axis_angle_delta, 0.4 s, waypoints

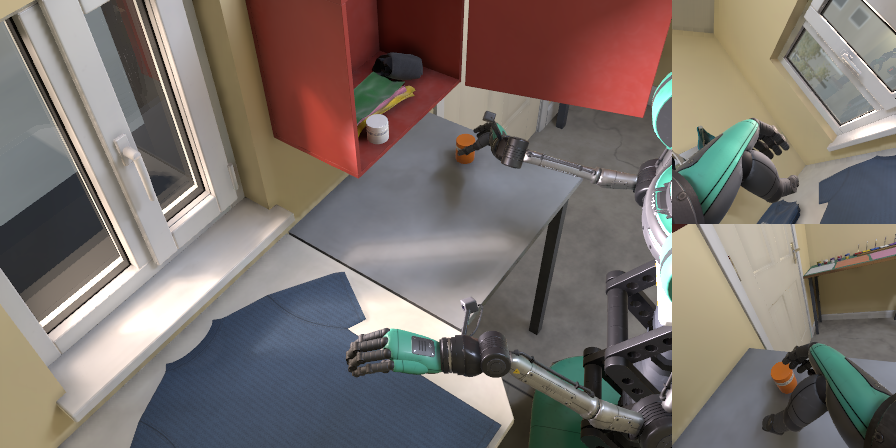R 490 -455 892, 75 -25 -61, -34 -94 -3, 82, tips 15 -2 124, 21 95 125, 4 95 125, -13 95 121, -27 94 107. L 574 381 1099, 75 15 -64, -62 -13 -77, 40, tips 15 -20 124, 21 -74 125, 4 -74 125, -12 -74 121, -27 -77 109. Base. Camera 358 1006 2169, 24 -64 -73, -96 -25 -9

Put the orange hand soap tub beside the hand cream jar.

right position: -3.2 -3.9 -2.0; rotation: -0.53 0.36 -0.77 3.3; gripper: 8.2; index: 0.0 0.0 0.0; middle: 0.0 0.0 0.0; ring: 0.0 0.0 0.0; little: 0.0 0.2 -0.1
left position: 0.0 0.0 0.0; gripper: 4.0; thumb: 0.0 0.0 0.0; middle: 0.0 -0.1 0.0; ring: 0.0 0.0 0.0; little: 0.0 0.1 0.0
base: 0.0 0.0 0.0
